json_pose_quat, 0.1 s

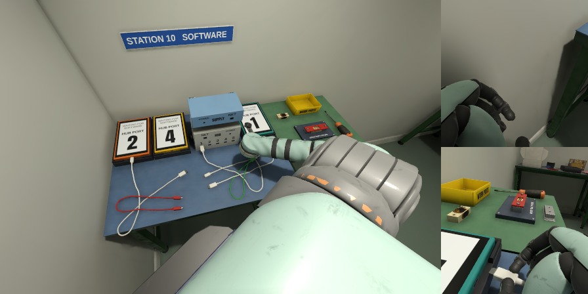R 281 -568 31, 44 -44 -78, -66 -75 5, 3, tips 15 27 91, 15 47 93, 5 38 53. L 174 172 7, 19 -58 -80, -69 -66 31, 14, tips 14 -21 90, 14 -58 91, 5 -37 62. Base. Head -44 51. Camera 65 -54 658, 42 -43 -80, -69 -72 3
{"right": {"position": [0.281, -0.568, 0.031], "rotation": [0.140, 0.886, -0.324, 0.302], "gripper": 0.003, "thumb": [0.015, 0.027, 0.091], "index": [0.015, 0.047, 0.093], "middle": [0.005, 0.038, 0.053]}, "left": {"position": [0.174, 0.172, 0.007], "rotation": [0.250, 0.888, -0.330, 0.199], "gripper": 0.014, "thumb": [0.014, -0.021, 0.090], "index": [0.014, -0.058, 0.091], "middle": [0.005, -0.037, 0.062]}, "base": [0.000, 0.000, 0.000], "head": [-0.765, 0.897]}

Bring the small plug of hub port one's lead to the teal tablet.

{"right": {"position": [0.285, -0.561, 0.031], "rotation": [0.125, 0.900, -0.276, 0.313], "gripper": 0.000, "thumb": [0.017, 0.046, 0.080], "index": [0.020, 0.029, 0.079]}, "left": {"position": [0.173, 0.172, 0.007], "thumb": [0.014, -0.020, 0.090], "index": [0.014, -0.059, 0.091], "middle": [0.005, -0.037, 0.063]}, "head": [-0.763, 0.897]}
